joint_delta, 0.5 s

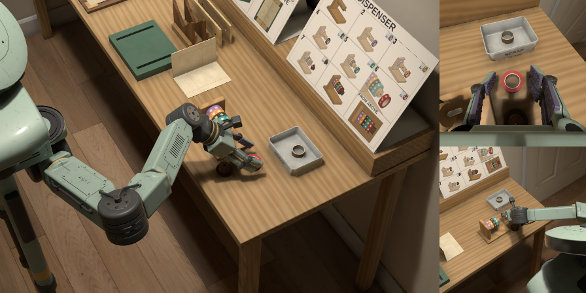R joints 87 107 -90 133 -124 65 82, 719 -183 46, 66 -27 -70, -38 -93 0, 65. Torso joints 542. Base. Camera -11 -1215 1571, 34 55 -76, 85 -53 -1

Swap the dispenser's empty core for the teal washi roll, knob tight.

R493483475503466500513500 B500500500
